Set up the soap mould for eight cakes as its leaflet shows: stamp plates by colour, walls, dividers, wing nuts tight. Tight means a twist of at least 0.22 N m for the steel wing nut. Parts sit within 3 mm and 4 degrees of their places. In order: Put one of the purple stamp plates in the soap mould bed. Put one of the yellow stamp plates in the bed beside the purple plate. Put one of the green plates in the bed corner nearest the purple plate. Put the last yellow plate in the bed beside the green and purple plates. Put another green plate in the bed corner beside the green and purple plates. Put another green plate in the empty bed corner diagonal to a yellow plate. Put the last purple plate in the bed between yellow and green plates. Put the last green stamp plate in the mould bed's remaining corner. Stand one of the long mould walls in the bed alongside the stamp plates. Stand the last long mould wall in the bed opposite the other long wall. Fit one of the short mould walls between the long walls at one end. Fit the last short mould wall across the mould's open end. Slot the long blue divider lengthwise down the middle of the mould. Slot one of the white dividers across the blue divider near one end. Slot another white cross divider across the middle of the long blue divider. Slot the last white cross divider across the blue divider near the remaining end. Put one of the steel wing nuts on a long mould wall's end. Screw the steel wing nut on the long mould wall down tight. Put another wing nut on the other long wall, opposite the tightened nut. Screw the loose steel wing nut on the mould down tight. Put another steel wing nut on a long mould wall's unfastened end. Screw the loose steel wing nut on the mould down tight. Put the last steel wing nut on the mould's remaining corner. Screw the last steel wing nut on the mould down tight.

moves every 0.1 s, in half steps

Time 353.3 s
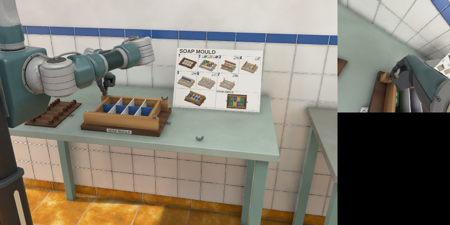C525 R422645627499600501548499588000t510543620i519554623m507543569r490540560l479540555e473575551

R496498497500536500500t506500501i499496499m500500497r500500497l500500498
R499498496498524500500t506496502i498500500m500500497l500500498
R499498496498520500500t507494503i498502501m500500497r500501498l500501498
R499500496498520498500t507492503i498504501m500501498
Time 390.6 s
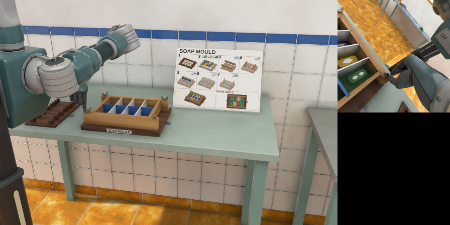C525 R409642577502600494521493402000t515537624i516557626m507545562r490543556l478541551e458566560

R495500503506500501500t500488500i498514498m500499504r500499503l500499503
R495500505506500501500t500486500i498519497m500499508r500498506l500499503
R497500504506500503500i499512499m499500505r500499504l501498506
R497500504506500503500t500495500i500503501m499500504l500500503
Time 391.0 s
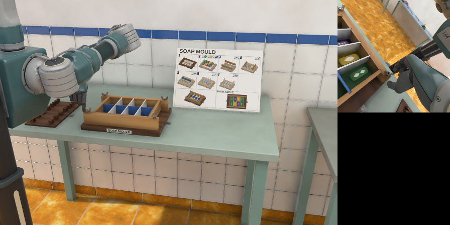C525 R409643578500600497521497402021t515523624i514574624m506544570r490541561l478539556e459565559

R497500504506500501500m500500504r500500502l500500503
R490500510506494501500m500499504r500500502l500500502
R476500524504482501500
R471500542502476500500i500499500r500500502
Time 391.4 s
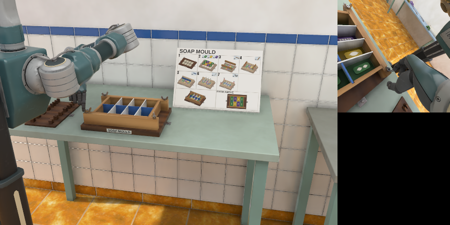C525 R406643582500600500529501404021t515522624i515574626m506543574r490541564l478539559e456565561

R484500560500478500500r500500502l501500501
R513500555500482500500i500495499
R550502519500484498500
R561500474502484498500i500499500r500499501
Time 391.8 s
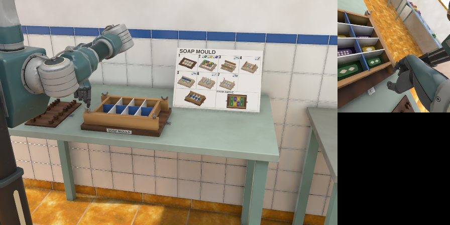C525 R411643590500600500541500409020t515522624i515571625m506543574r490541565l479539559e452566563

R532498445502484500500
R492498438500484500500
R466500450500484498500
R452502473500484500500
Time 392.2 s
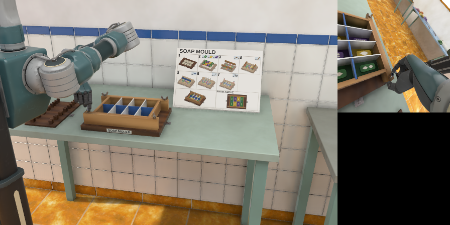C525 R410643579500600501552501414020t515522624i516570625m506543574r490540566l479539559e457564560

R445500501498484500500i499502500
R451500528498484500500
R464500555500484500500e457532523
R496500558500484500500i500496500e482540513
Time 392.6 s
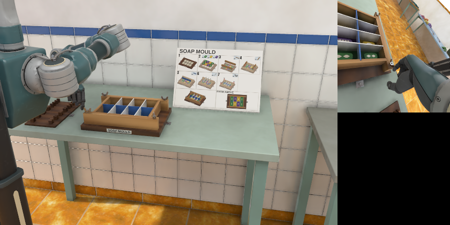C525 R402643587500600500562500421021t515522624i515573625m506543574r490540566l479539559e448566565

R543502532500484500500e517502493
R566500495502484500500e540468478
R546498457502484500500
R510498439500484500500
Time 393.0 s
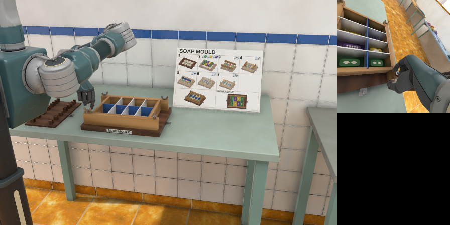C525 R412643584499600500571501429020t515522624i515571626m506543574r490540566l479539559e454564562

R481500444500484498500
R462500461500486498500
R448500485498486500500i499503500
R443500515498484500500e457528523
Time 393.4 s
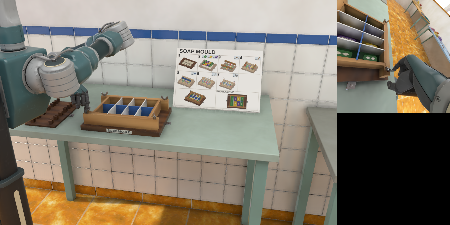C525 R405643578500600500578500438022t515522624i515574626m506543574r490540566l479539559e452563563

R450500544500484500500i500498499e464552522
R480500555500484500500e484560513
R533502544500484500500i501497499e517514495
R563502513502484500500i500499500e542478481
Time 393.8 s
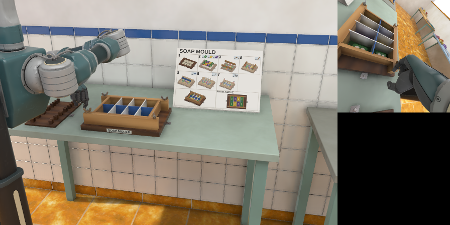C525 R405643588500600500585500447020t515522624i515572625m506543574r490540566l479539559e448571565

R557498473502484500500e549472476
R528498444500484500500
R498500441500486498500
R476500453500486498500
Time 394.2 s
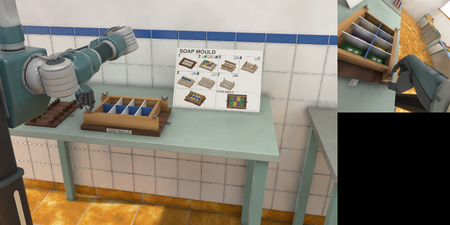C525 R410643578500600501590501457020t515522624i516571625m506543574r490540566l479539559e456567561

R454500474498484500500
R441500498498484500500e458514521
R438500528500484500500e456536523
R464500547500484500500e475544514
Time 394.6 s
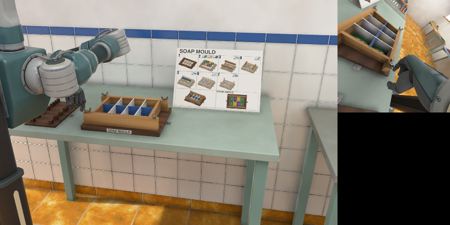C525 R399643580499600500595501469021t515522624i515573625m506543574r490540566l479539559e448570565

R518500552500484500500i500496500e509508497
R557500532502484500500i500499500e531458483
R561498490502484500500e537432476
R540498454502484500500e532450477
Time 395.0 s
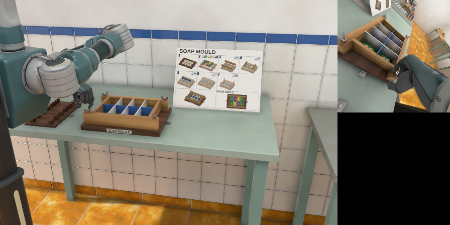C525 R408643583499600500598501480020t515522624i515571625m506543574r490540566l479539559e452565563

R516498442500484500500e521478485
R491500448498486498500e502494498
R464500463498486498500
R444500484500484500500e462516520
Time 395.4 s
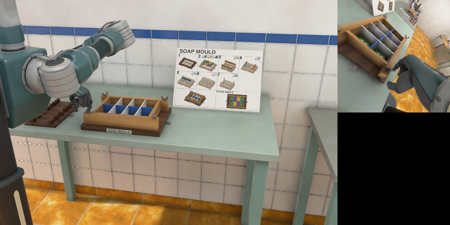C525 R406643574500600500600500491021t515522624i515574626m506543574r490540566l479539559e453562562

R433500511500484500500e459538524
R451500536500484500500i500496500e479554517
R501502555500484500500i500496500e510526500
R545502546500484500500i500499500e527466484
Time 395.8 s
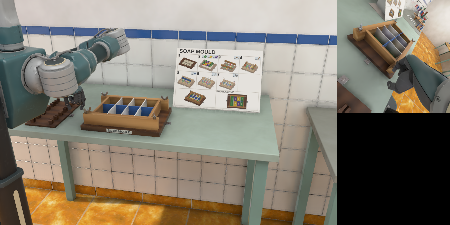C525 R401644582500600499600500503020t515522624i515571626m506543574r490540566l479539559e448570565

R561498508502484500500e533436475
R552496468502484500500e539448472
R531498449500484500500e530474479
R507500448500484500500
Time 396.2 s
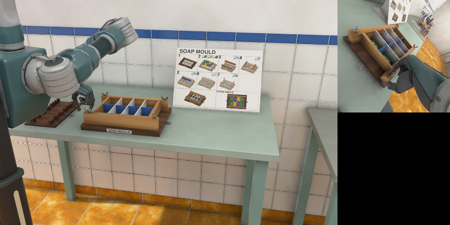C525 R410643576499600500599501515020t515522624i516571625m506543574r490540566l479539559e456559560

R478500454500486500500
R451500467500486500500
R430502492498484498500e453524528
R439500522498484498500e468536523
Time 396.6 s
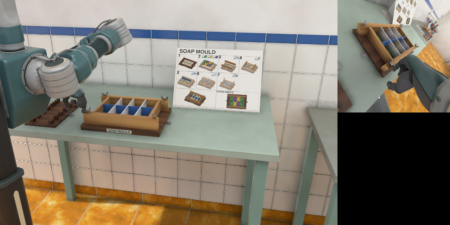C525 R400643572500600500597500526021t515522624i515573625m506543574r490540566l479539559e450561563

R482500556500484500500i500497500e506520503
R529500558500484500500
R557500524502484500500i500499500
R559500486502484500500
